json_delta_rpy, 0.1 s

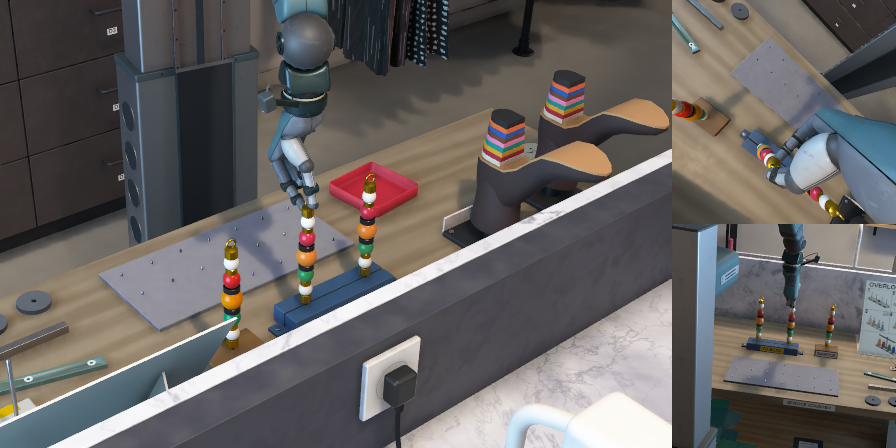R 644 -140 200, 59 7 -80, -80 -9 -60, 5, tips 16 32 124, 16 59 125, 6 45 63. Base. Camera 1837 -829 1048, -72 44 -54, 51 86 4

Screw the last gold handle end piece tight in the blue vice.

{"arm": {"position": {"x": 0.7, "y": 0.5, "z": 0.0}, "rotation": {"roll": 0.0, "pitch": 0.1, "yaw": -1.9}, "grip": 0.00, "thumb": {"thumb_x": -1.4, "thumb_y": -5.1, "thumb_z": 1.6}, "index": {"index_x": -0.7, "index_y": 3.9, "index_z": 1.1}}}
